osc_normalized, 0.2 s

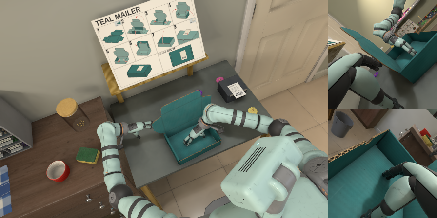R 506 16 773, 0 3 -100, -7 100 3, 81, tips 13 -10 103, 18 88 105, 4 91 105. L 596 229 879, 1 -39 -92, -2 92 -39, 81, tips 13 11 103, 18 -89 104, 3 -90 105. Base. Camera 41 224 1876, 54 -10 -84, -35 -93 -12

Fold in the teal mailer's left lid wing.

[0.000, 0.000, 0.000, 0.000, 0.000, 0.000, -0.78, 0.000, -0.009, -0.004, 0.000, 0.000, 0.000, -0.008, -0.006, 0.000, -0.113, -0.011, -0.002, -0.041, -0.001, 0.039, -1.00, 0.000, 0.000, 0.000, 0.000, 0.000, 0.000, 0.000, 0.000, 0.000, 0.000, 0.000, 0.000]
